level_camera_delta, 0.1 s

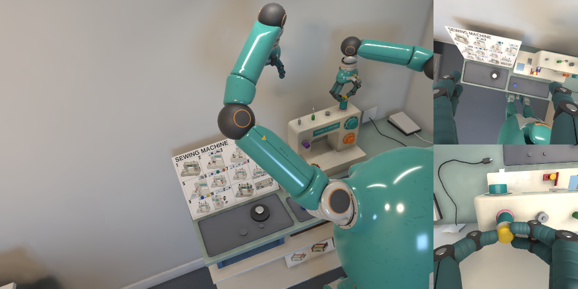R 415 807 1114, 0 100 0, -95 0 -30, 15, tips 0 -18 129, 12 13 130, -12 14 130. L 62 536 891, -14 96 24, 90 2 44, 126, tips 0 75 145, 12 -74 147, -12 -74 147. Base. Camera 1136, -11 65 75, 99 17 0

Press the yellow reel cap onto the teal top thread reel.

R499500500500500500486t500509495i500492496m500492496 L500500500 B500500500
